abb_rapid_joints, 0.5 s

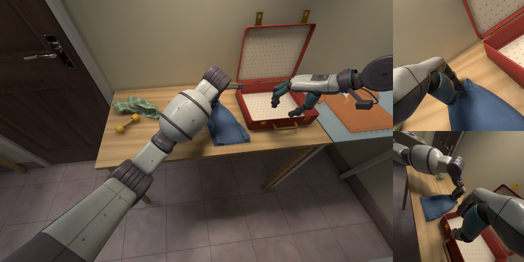R joints 21 78 2 120 95 -48 -22, 591 -373 171, 12 13 -99, 69 70 17, 44, tips 21 26 153, 30 90 155, 6 91 154. L joints 66 0 -45 86 1 -88 46, 790 -146 23, -1 0 -100, -100 -1 1, 0, tips 21 -45 153, 29 -65 155, 5 -61 153. Torso joints 436. Base. Head -6 54. Camera 209 -8 600, 59 -6 -81, -10 -99 0
T_ROB_R: MoveAbsJ [21.2,78.4,2.4,120.2,94.5,-48.0,-22.2], vmax, fine, tool0;
T_ROB_R: g_MoveTo 44.4;
T_ROB_R: Set_thumb [21.3,25.7,153.1];
T_ROB_R: Set_index [29.8,90.4,154.6];
T_ROB_R: Set_middle [6.1,90.6,154.1];
T_ROB_L: MoveAbsJ [66.5,-0.3,-44.8,85.8,1.4,-88.2,45.5], vmax, fine, tool0;
T_ROB_L: g_MoveTo 0.0;
T_ROB_L: Set_thumb [20.9,-44.7,153.3];
T_ROB_L: Set_index [29.0,-65.1,154.6];
T_ROB_L: Set_middle [5.1,-60.8,153.5];
Set_torso [435.5];
Set_base [0.0,0.0,0.0];
Set_head [-6.0,54.0];

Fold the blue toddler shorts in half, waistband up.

T_ROB_R: MoveAbsJ [21.1,78.4,2.7,120.2,94.6,-48.0,-22.2], vmax, fine, tool0;
T_ROB_R: g_MoveTo 44.8;
T_ROB_R: Set_thumb [21.1,24.8,153.0];
T_ROB_R: Set_index [29.8,90.4,154.1];
T_ROB_R: Set_middle [6.1,90.7,154.1];
T_ROB_L: MoveAbsJ [67.1,0.5,-45.8,89.2,0.4,-89.5,46.2], vmax, fine, tool0;
T_ROB_L: Set_thumb [26.2,-80.3,137.7];
T_ROB_L: Set_index [28.7,-41.8,143.7];
T_ROB_L: Set_middle [6.8,-51.6,148.4];
Set_torso [434.7];
Set_base [0.1,0.1,0.0];
